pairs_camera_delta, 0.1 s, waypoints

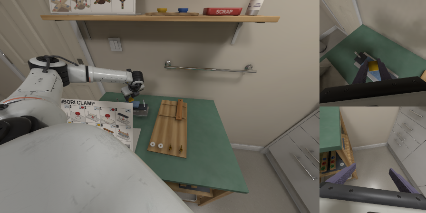R 483 490 332, 38 13 92, 85 35 -40, 128. L -212 -63 751, -39 29 87, 76 -44 48, 35. Base. Head 42 42. Camera 1376, 0 -74 -67

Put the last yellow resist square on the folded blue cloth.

R: position x=+0 y=+0 z=+0 rotation rx=+0.5 ry=+0.5 rz=-0.5 | L: position x=+0 y=+12 z=+10 rotation rx=-0.2 ry=+0.4 rz=+0.7 grip=-9 | base forward=+0 left=+0 turn_left=+0.0 | head pan=-0.1 tilt=+0.0
